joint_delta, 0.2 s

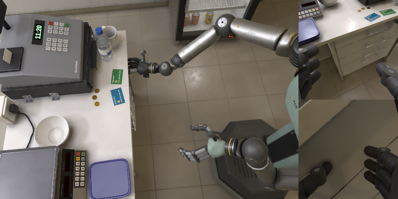R joints 68 49 -111 68 22 -38 -139, 793 -472 708, 92 -30 -25, -39 -78 -49, 50, tips 0 -35 145, 23 33 146, 0 33 147, -23 33 146. L joints 16 -7 -22 138 0 -96 82, 542 32 948, 79 -34 -51, -46 -88 -12, 90, tips 0 54 145, 23 -53 147, 0 -53 147, -23 -53 147. Torso joints 560. Camera 682 257 1855, 0 -41 -91, -100 8 -3

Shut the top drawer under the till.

R499493505487492501506499t500501500i500501500m500500500r500500500 L501499501497500501499499t500500500i500500500m500500500r500500500
